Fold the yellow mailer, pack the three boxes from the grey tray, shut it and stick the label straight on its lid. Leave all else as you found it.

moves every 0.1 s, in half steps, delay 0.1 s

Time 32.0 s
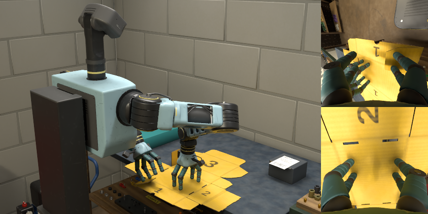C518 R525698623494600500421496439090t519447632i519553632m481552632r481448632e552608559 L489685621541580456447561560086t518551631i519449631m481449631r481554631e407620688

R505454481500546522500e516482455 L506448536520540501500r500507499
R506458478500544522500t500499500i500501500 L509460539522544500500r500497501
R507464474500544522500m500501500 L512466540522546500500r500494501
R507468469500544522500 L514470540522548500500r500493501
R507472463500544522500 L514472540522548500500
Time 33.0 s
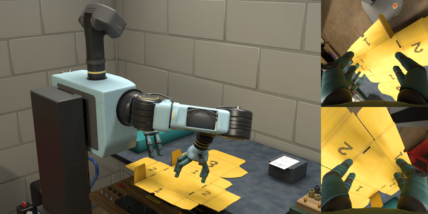C518 R528685610468594513405469496094t519445631i519555631m481555631r481445631e556605533 L494673637516592464498536593089t518553631i519447631m481447631r481553631e418608691

R506484450501544523500 L522518517523546499500
R506486450500544522500 L522528511522546500500
R506484450500544522500 L525534507523546499500
R505484448500544522500 L526538505523546499500
R505484448500544522500 L525542503523546499500
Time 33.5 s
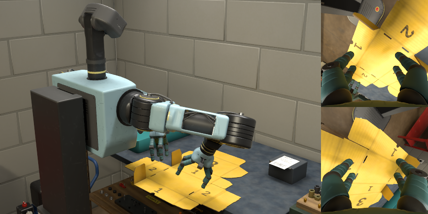C518 R529682600460588525414454524094t519445631i519555631m481555631r481445631e553604516 L499679640506597476529522593089t518553631i519447631m481447631r481553631e430607689

R506484450500544522500 L525542503523546499500
R504484451500544522500 L525542503523546499500
R504484451500544522500 L525542503523544499500
R504484451500544522500 L525546503523544499500
R503484454500542522500 L523550504523544497500
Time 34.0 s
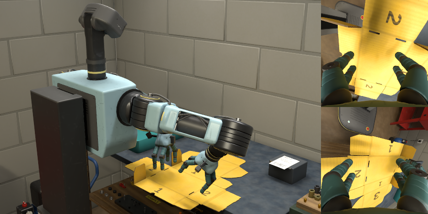C518 R531679590457582538434443548094t519445631i519555631m481555631r481445631e546602500 L504688641500600491557508582089t518553631i519447631m481447631r481553631e441610683

R502488467500530515500 L519554503519538499500
L514556503514528498500
L507556501e525520477
L503550501
L498534501
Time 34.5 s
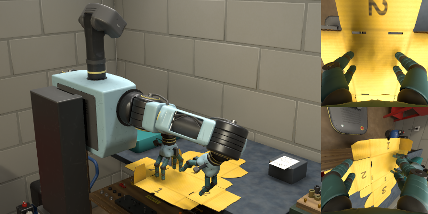C518 R531677586457579544445439557094t519445631i519555631m481555631r481445631e542600494 L507699642499600500571501570089t518553631i519447631m481447631r481553631e448613678

hold
hold
R497500499
hold
hold
Lt501501501
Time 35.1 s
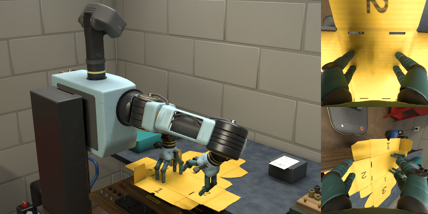C518 R531677586457579544445439557094t519445631i519555631m481555631r481445631e542600494 L508700642500600500572500570089t518553631i519447631m481447631r481554631e448614678

hold
R499500503
L496508501500500500500
hold
Li500499499
Lm500499499
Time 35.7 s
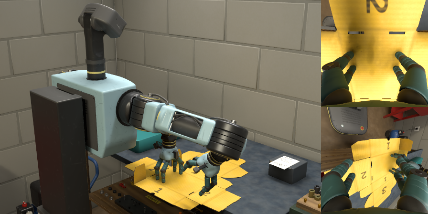C518 R531677586457579544445439557094t519445631i519555631m481555631r481445631e542600495 L508700641500600500572500570089t519553632i519447631m481447631r481553631e448614678

Lt500501499
Lm500499500
R493518488t500512500i500488500m500487500r500512500 Li500500501
R488552464r500513500
R484584455t500512500i500488500m500488500r500512500
R483604464t500501500i500499500m500499500r500501500
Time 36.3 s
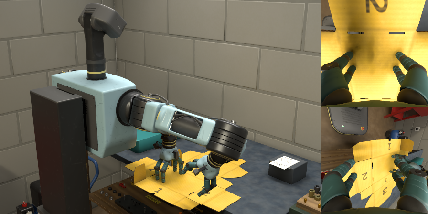C518 R530682583457579544445439556075t519455631i519546631m481545631r481454631e542601494 L508701642500600500572500570091t519553631i519446631m481447631r481553631e448614678

R480606487t500508500i500488500m500488500r500512500 Li500501500
R473598509t500505500i500495500m500495500r500505500e532532552
R466570529m500495500
R456534541t500507499i500490499m500489499r500511499 Lt500499500
R456490541t500501500i500500499m500501500r500500499
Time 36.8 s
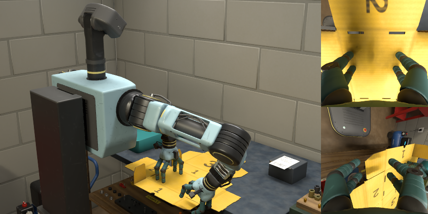C518 R525701583457579544445438556060t519462631i519538631m481538631r481462631e547607503 L508701642500600500572500570091t519554631i519446631m481447631r481553631e448614678

R467452531t500499500i500501500m500501500r500499500 Lt500499501i500501501
R476428525m500505500r500495500
R475420523 Li500502501
R468426532
R455438544 Lt499499500
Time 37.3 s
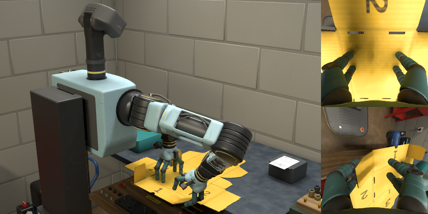C518 R519691589457579544445439557060t519462631i519538631m481538631r481461631e547604502 L508700642500600500572500570090t519553631i519447631m481447631r481553631e448614678

R444460555r500500501
R439482563e530510559
R437506564e532520580
R440526561t500501500r500502500e529526583
R447538551t500502500e521532578
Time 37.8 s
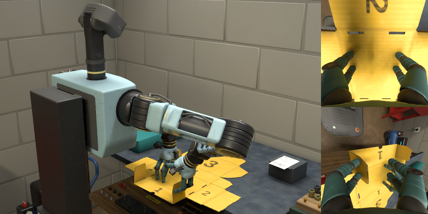C518 R509686600457579543444439557061t519461631i519538631m481538631r481460632e552607514 L508700642500600500572500570090t518553631i519447631m481447631r481553631e448614678

R459546538e512534562
R471538525t500501500r500502500e505528545 Lt500499500m500500501r500500501
R484524513r500502500
Li500503500
hold
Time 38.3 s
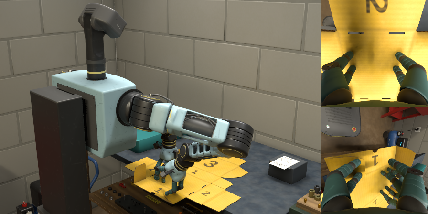C518 R502693606457579543445439557059t519462631i519538631m481538631r481463631e553612522 L508700642500600500572500570090t518553631i519447631m481447631r481553631e448614678

Lt500501500
Rt500499500
Li500501500r500499500
Rr500499500 Lm500499500
Li500499500
Lr500499500
R498496501t500498500i500502500m500502500r500496500 Lm500500499
R503464497
R511426489t500498500r500495500 Lt501500500
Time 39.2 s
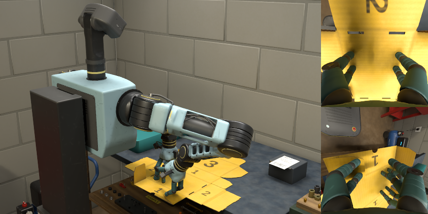C518 R502693606457579543445439557061t519461631i519538631m481539631r481462631e553611522 L508700642500600500572500570089t518553631i519448631m481447631r481553631e448614678

R527400476 Li500499500r500499500
R546394469
R576420480r500501500
R603454499
R623488521
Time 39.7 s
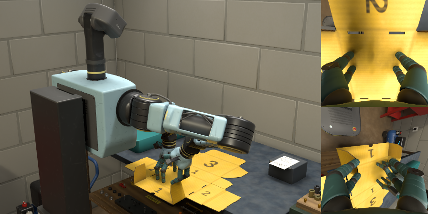C518 R512676602458579544445439557064t519460631i519539631m481540631r481459631e551603509 L508700642500600500572500570089t519553631i519448631m481447631r481553631e448614678

R633508535e512498530
R634520543e518508549 Li500498500
R635526545e519512557
R635528547e517518564
R637530546e516520571 Li500498501m500500501
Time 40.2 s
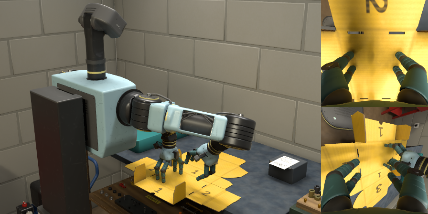C518 R539678610456579543445439556064t519460631i519539631m481540631r481460631e554604518 L508701642500600500572500570089t519553631i519448631m481447631r481553631e448614678

R637530546
R633532546 L494506500501500497500t499500501
R613540540 L493506499511500489500t499500500
R588552536 L490504497520500479500
R552562527 L487502494527500470500i500498500m500501500
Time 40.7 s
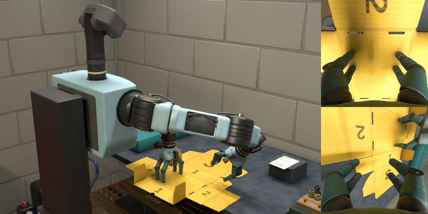C518 R565685619456579543445438556064t519460631i519539631m481540631r481460631e555611535 L508700642502600503572496570089t518553631i519447632m481446631r481552631e448613678

R521566520 L487502494528500467500r500501500
R494550522 L490504496520500475500
R474530528e493512526 Lm500501500
R464512534e497502520 Lt501500500i500498499m500501500
R460500535e500496515 Lm500501500
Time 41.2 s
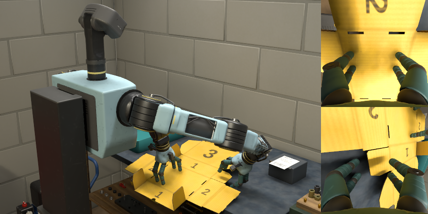C518 R568695624457579544445438556064t519460631i519539631m481540631r481460631e553616543 L507699641518597517570475568090t518553631i519447632m481447631r481553631e447613679

R463476532e504486505 L500510504493500509500
R464454528e507474497 L500512506482500520500
R461446533e507470497 L503512507475500529500
R456448541t500501500e506474509 L503512507473500530500r500499501
R449462549e501484519 L502512506479500523500
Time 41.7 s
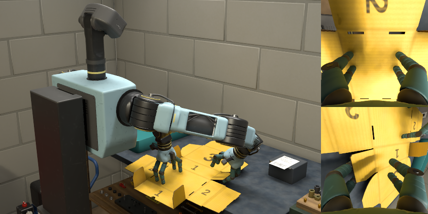C518 R560689630457579544445439557065t519459631i519539631m481540631r481460631e555612544 L507700641507599507572490569091t519554631i519446631m481447631r481554631e447613679

R444474555e498488527 Lt500499500
R443490556t500502500e494498539
R443506556e490506545 Lm500501501
R447522551 Li500501500
R452536547r500502500
